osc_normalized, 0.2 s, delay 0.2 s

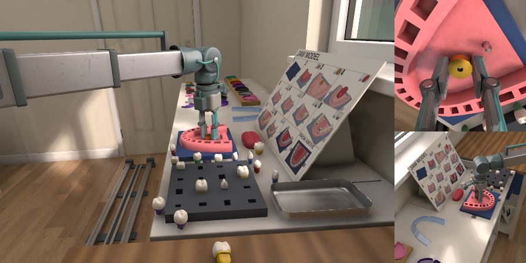R 524 -602 38, 0 0 -100, -60 -80 0, 26. Base. Camera -227 -573 338, 93 1 -36, -1 -100 -6

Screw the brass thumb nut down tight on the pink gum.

[0.000, 0.000, 0.000, 0.000, 0.000, 0.000, 0.14, 0.000, 0.000, 0.000]
